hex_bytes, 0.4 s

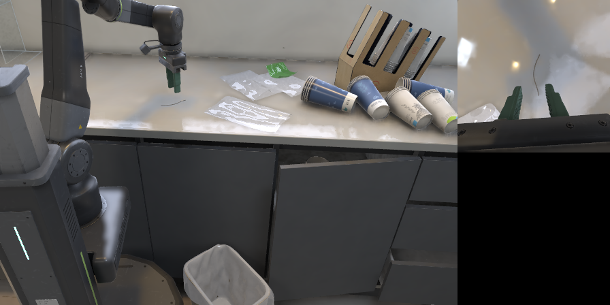R -180 555 1197, 0 100 0, -55 0 84, 36. Camera 1422, 0 57 82, 100 -1 0

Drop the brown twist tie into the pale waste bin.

80C8138A5805802815AB3
